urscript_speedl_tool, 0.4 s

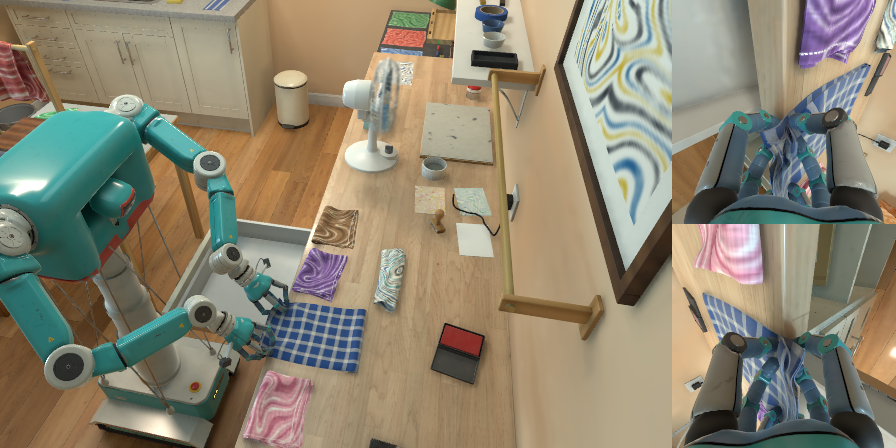R -184 1099 687, 71 70 -6, -38 45 81, 14, tips 0 -16 119, 14 0 118, 0 11 117, -16 0 119. L -157 1100 819, 68 70 -23, 67 -46 58, 14, tips 0 16 119, 11 0 117, 0 -11 117, -17 0 120. Base. Camera 2011, 0 69 73, 100 1 0

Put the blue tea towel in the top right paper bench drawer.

speedl(in_tool([-0.002, 0.000, -0.006, 0.00, 0.00, 0.00]), a=5) # right
rq_move(255) # right
set_thumb([0.000, 0.010, -0.002]) # right
set_index([-0.008, 0.000, -0.003]) # right
set_middle([0.000, -0.012, -0.002]) # right
set_ring([0.009, 0.000, -0.003]) # right
speedl(in_tool([0.001, 0.000, -0.007, 0.00, 0.00, 0.00]), a=5) # left
rq_move(255) # left
set_thumb([0.000, -0.010, -0.001]) # left
set_index([-0.011, 0.000, -0.002]) # left
set_middle([0.000, 0.009, -0.002]) # left
set_ring([0.008, 0.000, -0.002]) # left
set_base([0.000, 0.000, 0.000])
